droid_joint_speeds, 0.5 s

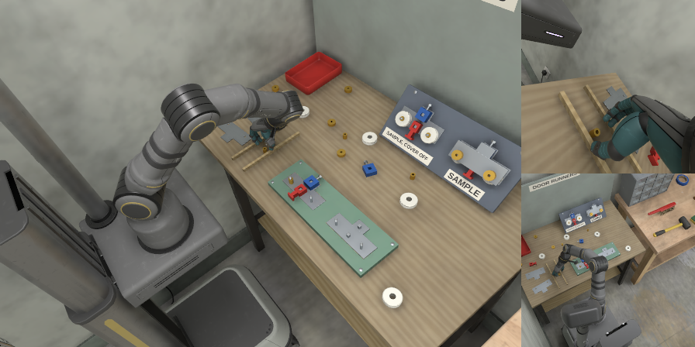R joints 36 37 38 105 16 57 -117, 423 70 36, 1 0 -100, -26 97 0, 36, tips 13 15 104, 18 64 105, 3 64 105. Torso joints 542. Base. Camera 70 -662 891, 25 59 -77, 80 -57 -17

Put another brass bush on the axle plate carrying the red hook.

[-0.02, 0.06, -0.02, 0.00, -0.02, -0.05, -0.02, 0.68, 0.000, 0.007, 0.000, 0.000, -0.007, 0.000, 0.000, -0.006, 0.000, 0.000, 0.000, 0.000, 0.000]
